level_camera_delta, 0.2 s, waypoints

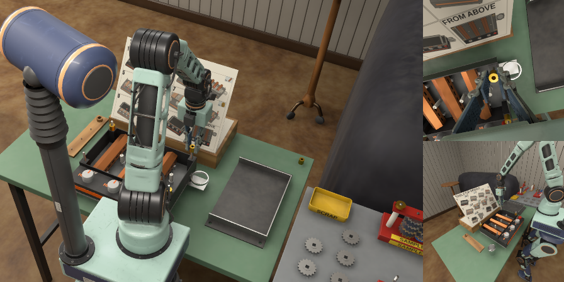R 21 1096 1091, 0 100 0, 92 -1 -39, 18. Base. Camera 1241, 5 70 71, 100 -8 0

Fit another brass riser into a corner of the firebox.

R500506500500500500496 B500500500
